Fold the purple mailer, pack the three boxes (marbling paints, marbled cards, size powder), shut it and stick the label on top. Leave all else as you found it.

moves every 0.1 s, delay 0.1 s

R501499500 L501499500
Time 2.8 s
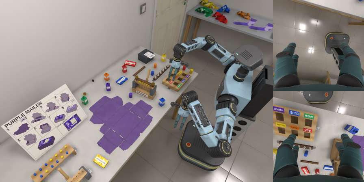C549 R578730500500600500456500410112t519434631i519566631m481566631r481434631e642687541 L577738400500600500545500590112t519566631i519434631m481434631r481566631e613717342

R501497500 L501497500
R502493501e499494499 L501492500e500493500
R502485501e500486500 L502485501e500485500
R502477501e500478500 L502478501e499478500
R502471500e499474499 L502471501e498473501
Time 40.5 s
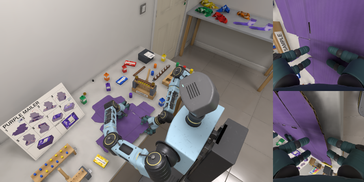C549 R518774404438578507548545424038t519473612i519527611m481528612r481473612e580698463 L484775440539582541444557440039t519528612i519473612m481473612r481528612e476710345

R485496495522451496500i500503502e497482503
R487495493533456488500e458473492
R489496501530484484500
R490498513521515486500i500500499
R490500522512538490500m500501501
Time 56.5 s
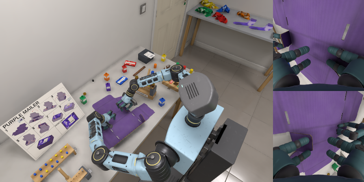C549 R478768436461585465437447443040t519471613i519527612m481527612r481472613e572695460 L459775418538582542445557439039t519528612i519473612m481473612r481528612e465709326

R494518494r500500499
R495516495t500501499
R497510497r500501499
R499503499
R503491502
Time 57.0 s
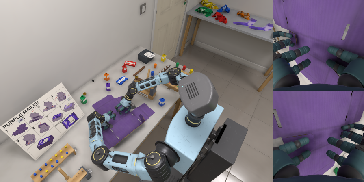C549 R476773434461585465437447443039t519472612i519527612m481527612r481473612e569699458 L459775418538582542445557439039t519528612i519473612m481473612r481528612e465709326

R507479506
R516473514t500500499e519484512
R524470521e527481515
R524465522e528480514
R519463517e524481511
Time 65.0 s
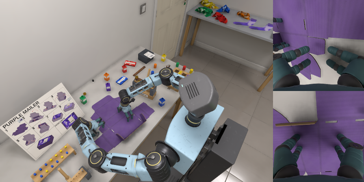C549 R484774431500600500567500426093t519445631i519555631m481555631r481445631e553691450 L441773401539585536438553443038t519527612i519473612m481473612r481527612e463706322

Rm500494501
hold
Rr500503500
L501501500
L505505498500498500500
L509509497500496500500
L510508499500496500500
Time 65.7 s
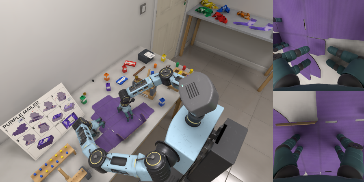C549 R484774431500600500567500426093t519445631i519554631m481555631r481446631e553691450 L443775401539585537439553442038t519527612i519473612m481473612r481527612e463707320

Rt499501500 L509505503500497500500
Rr500501501 L510502508
L511500510
Rm500494501 L509497509
L507493507
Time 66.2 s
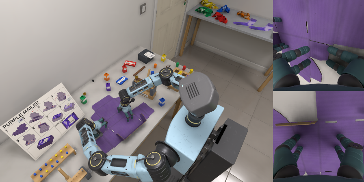C549 R484774431500600500567500426092t518446631i519554631m481554631r481446631e553691450 L446775403537585537440553440039t519528612i519473612m481473612r481528612e463707319

L507489507e497494501
Ri500497500 L507486507
L509483509
Rt501500500r500501500 L510481510
L514479514t500498499r500499499
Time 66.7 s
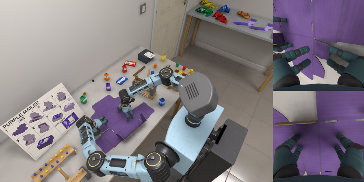C549 R484774432500600500567500426092t518446631i519554631m481554631r481446631e554691450 L447769404537585537440552440039t519528612i519473612m481473612r481528612e461704318

L517479517
Rm500495501 L521481521t500499499
Ri500498501 L524485524
L526492526
Ri500499501 L525498525t500501502
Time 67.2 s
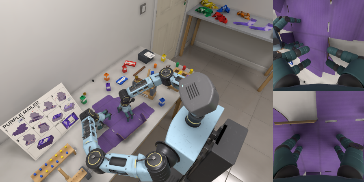C549 R484774432500600500567500426092t519445631i519553631m481554631r481445631e553691450 L455761412537585537440553440037t519525610i519473612m481473612r481525610e461702321

Rm500496501r500502501 L524505524t500502502r500503502
L521511521t500503503r500504503e506504517
L516517516t500504503
Rm500496501 L511522511t500505503r500505503
L508524508r500503502
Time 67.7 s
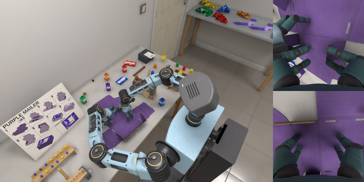C549 R484774432500600500567500426092t519446631i519554631m481554631r481446631e553691450 L463765420538585537440553440039t519528613i519473612m481473612r481528612e463704327

Ri500499500 L507521508r500500499
Rm500496501 L506518506r500499499
L506515505t500501500
Rt499500500i500500501 L504510503
Rm500497501 L501503502t500500499
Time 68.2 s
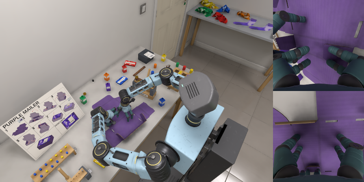C549 R484774432500600500567500426092t519446631i519554631m481554631r481446631e553691450 L465773422538585538440553440040t519529613i519473612m481473612r481528612e466707331

L498491498
L493480493
Rr500501500 L485473484
L477470477499500500500
L478466476493501502500t500501500e488478488
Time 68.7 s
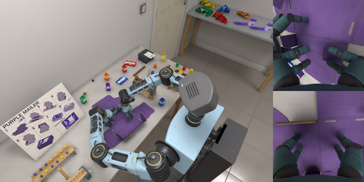C549 R484774432500600500567500426092t518446631i519554631m481554631r481446631e553691450 L461765418537585538440553440039t519528612i519473612m481473612r481528612e463704325

Rt501500500 L482463479486502504500t500499500e491472501
L489468484476504507500t500496498i500506497m500506497r500493497e498468524
Rr500500501 L493478486468505509500t500499499i500501499m500501499r500499499e507469544
L495486488462506511500t500494497i500509496m500509496r500491496
L496490488461506512500t500501500i500498500m500498500r500502500
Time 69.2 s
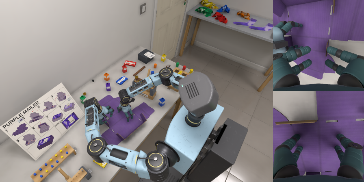C549 R484774432500600500567500426092t519446631i519554631m481554631r481446631e553691450 L455754410531594511434530431034t519526611i519476610m481476610r481524610e461695330

L498492492471504510500
hold
hold
Ri500501500
L500500499499500500500
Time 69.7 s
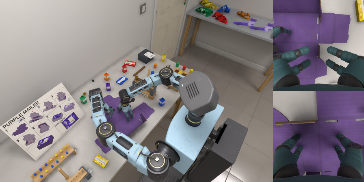C549 R484774432500600500567500426092t519446631i519554631m481554631r481446631e553691450 L454752407521596480429501429036t519526611i519474610m481474610r481526610e469689347

Rr500500499 L500500500
hold
Rm500498500
Rr500499500
Rt499500500i500500499
hold
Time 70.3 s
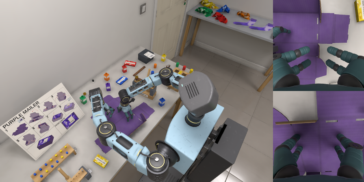C549 R484774432500600500567500426093t519445631i519554631m481554631r481446631e553691449 L454752407521596479429500429036t519526611i519474610m481474610r481526610e469689347

L501500499
Rr500499501
L500500499
Rt500500501i500501501m500498501 L500500499
hold
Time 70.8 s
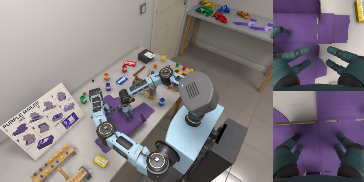C549 R484774432499600500567500426093t518445631i519554631m481554631r481446631e553691450 L454752407521596479429500429036t519526611i519474610m481474610r481526610e469689347

hold
Rm500498501
R502498500t500511499i500489497m500488497r500511499
R502484500i500488497m500488496
R501466500t500511497i500487493m500487492r500511497
R501451499500501500500t500513487i500481483m500482483r500513487
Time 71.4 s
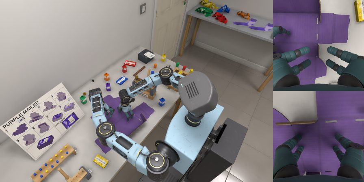C549 R484774432500600500567500426078t518453631i519547630m481546629r481452631e554691450 L454752407521595479429500429036t519526611i519474610m481474610r481526610e469689347

R503451500500505500500t500516482r500516482e504476507
R503459503500510498500i500488486m500488487r500514484e501478503
R502473506500518497500i500496495m500496495r500510489
R502488510500526496500t500503497i500498497m500498497r500504496
R503499512500532495500t500501500i500499500m500499500r500501500
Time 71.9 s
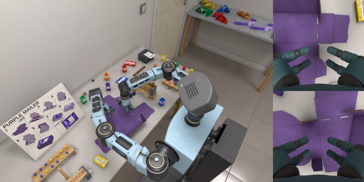C549 R485755433502600500556499417039t518472612i519527612m481527612r481473612e556681453 L454752407521596479429500429036t519526611i519474610m481474610r481526610e469689346

R504504513500535494500t500508496i500488494m500488494r500511495
R504506513500536494500t500501499i500499499m500500499r500501499
R504506513500536495500t500505497i500492496m500492496r500509496
R503506512500536495500t500497500i500505501m500505501r500495500e496503496
R503506513500536495500
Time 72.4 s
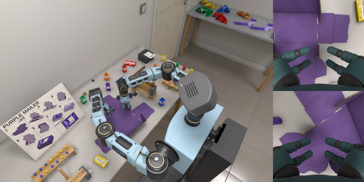C549 R486757439509600497506496400027t518477610i519521609m481521609r481479610e555683452 L454752407521596479429500429036t519526611i519474610m481474610r481526610e469689346

R503505513500535495500
R504506513500535495500i500503501m500503501r500497501
R504506513500535495500r500499501
R504506513500535495500
R504508512500532495500
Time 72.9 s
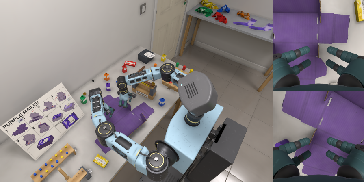C549 R487760445514599490455498411035t518474610i519526610m481526610r481474610e554685452 L454752407521596479429500429036t519526611i519474610m481474610r481526610e469689346

R504511509500527496500
R504515505500519498500t500504499i500497499m500496499r500503499
R505519500500511499500e497507497
R505522498i500497499e497509496
R505523496t500502500i500497499m500497499r500503499
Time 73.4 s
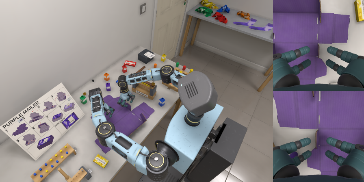C549 R489766448514598485429500430030t518477609i519524610m481523610r481476610e554689451 L454752407521596479429500429036t519526611i519474610m481474610r481526610e469689346

R504520496t500505500i500494499m500495499r500506499
Rt500505500m500495500
R502505498t500505500i500495500m500495500r500505500
Rt500505500i500495500m500495500r500505500
R501500499t500505500i500495500m500495500r500505500
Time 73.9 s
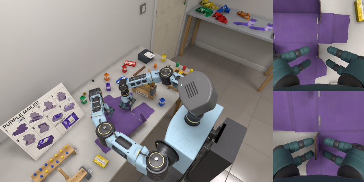C549 R490772447514598485428500430018t518484609i519518609m481517609r481482609e554692450 L454752407521596479429500429036t519526611i519474610m481474610r481526610e469689346

Rt500505500i500495500m500495500r500505500
Rt500505500i500495500m500495500r500505500
Rt500505500i500495500m500495500r500505500
Rt500505500i500495500m500495500r500505500
Rt500505500i500495500m500495500r500505500
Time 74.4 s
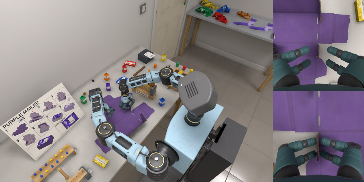C549 R490772447514598485428500430004t518491609i519511609m481511609r481488609e554692450 L454752407521595479429500429036t519526611i519474610m481474610r481526610e469689346

Rt500500499i500495500m500499500r500505500
Rt500501499i500499499m500499499r500501499
Rt500507494i500491492m500491492r500508493
Rt500512490i500485485m500483485r500515485
Rt500514486i500480479m500480479r500519480
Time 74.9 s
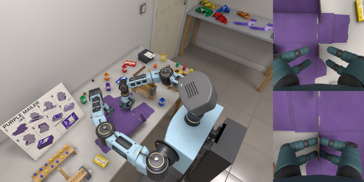C549 R490772447514598485428500430000t518494609i519507608m481507608r481493608e554692450 L454752407521595479429500429036t519526611i519474610m481474610r481526610e469689346

Rt500513488i500481481m500481481r500518482
Ri500482482m500482482
Rr500517483
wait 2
R502498499503500502500
R503497498507500506500
R505495496511500511500
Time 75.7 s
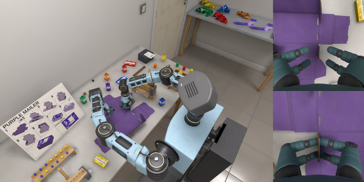C549 R490772447513598487428500430000t518494607i519507607m481506607r481494607e556691452 L454752407521595479429500429036t519526611i519474610m481474610r481526610e469689346

R506494495514500514500
R507494494516500516500
R507494493518500518500
R507495492519500519500e516482511
R508496491519499519500t500512490i500482483
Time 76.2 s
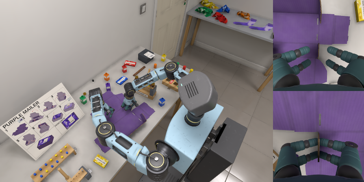C549 R492770445492599510428501430000t518495607i519506607m481506608r481494608e565683459 L454752407521595479429500429036t519526611i519474610m481474610r481526610e469689346

R508497491519499519500
R508498491518500518500
R506498493515500515500
R503499495509500510500
R501499498
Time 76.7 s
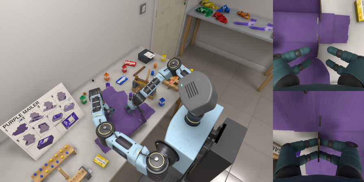C549 R494769443468589533428500430000t518495607i519506607m481506608r481494608e567681460 L454752407521595479429500429036t519526611i519474610m481474610r481526610e469689347

hold
hold
hold
L504513497499501500500
L507526495499502499500t500497499i500504499m500504499r500496499
Rt500512492i500482484m500482481r500518482 L508533494
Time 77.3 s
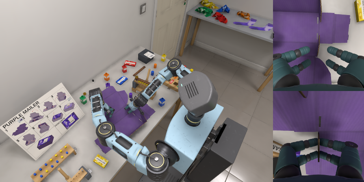C549 R494768442466588534429500430000t518494607i519506607m481506608r481494608e567682460 L455754406521595479429500430036t519526611i519474610m481474610r481526610e470691347

L507530494t500497499
L507526493t500498499i500503499m500503499r500497499
L506522493t500497498i500503498m500503498r500497498
L505514495t500495497i500507496m500507496r500493496
Lt500498499i500503499m500503499r500497499
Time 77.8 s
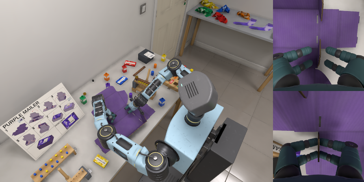C549 R494768442466588534429500430000t519494607i519506607m481506608r481494608e567682460 L457766404522595478428500430026t519521609i519479609m481479609r481521608e470696345

Lt500500501i500499501m500499501r500501501
Lt500497502i500503502m500503502r500497502
Lt500496501
Lt500495501i500504501m500504501r500496501
Lt500495500i500505500m500505500r500495500
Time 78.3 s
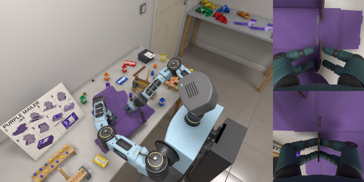C549 R494768442466588534429500430000t519494607i519506607m481506608r481494608e567682460 L458767404522595478428500430016t519516609i519484609m481484609r481516609e470697345

Lt500495500i500505500m500505500r500495500
Rm500482480r500518480 Lt500495500i500505500m500505500r500495500
Lt500495500i500505500m500505500r500495500
Lt500495500i500505500m500505500r500495500
Lt500495500i500505500m500505500r500495500
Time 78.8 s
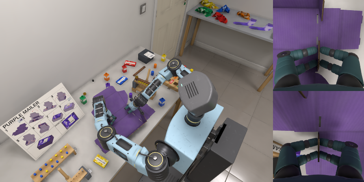C549 R494768442466588534429500430000t519494607i519506607m481506608r481494608e567682460 L458767404522595478428500430001t519509609i519491609m481491609r481509609e470697345

Lt500499500i500501500m500501500r500499500
Lt500495495i500508493m500509493r500493494
Lt500490489i500516484m500516484r500485485
Lt500486486i500520479m500520478r500481480
Lt500488488i500518481m500519480r500482482
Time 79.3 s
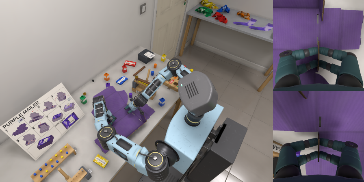C549 R494768442466588534429500430000t519494607i519506607m481506608r481494608e567682460 L458767404522595478428500431000t519506607i519494607m481493608r481506607e470697345

Lt500488490i500517483m500518482r500483484
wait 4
L500499498
hold
hold
hold
Rt500506496i500490493m500489490r500510491 L501499498
Rt500500499i500499500m500501500r500501500
Rt500498500i500502500m500502500r500498500
Rt500496500i500504500m500504500r500496500
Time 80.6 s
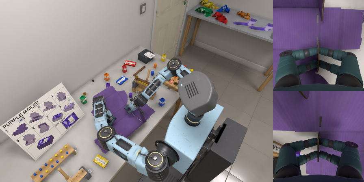C549 R494768443466587535428500430000t519493608i519508608m481508609r481492609e567682460 L458767404522595478428500431000t519506607i519494607m481493607r481506607e470697345

Rt500490500i500510500m500510499r500490499
Rt500488501i500512501m500511500r500489500
Rt500492501i500508501m500508500r500492500 L501499499
Rt500497501i500503501m500503501
R501497498500500500500t500494501i500507501m500507501r500493501
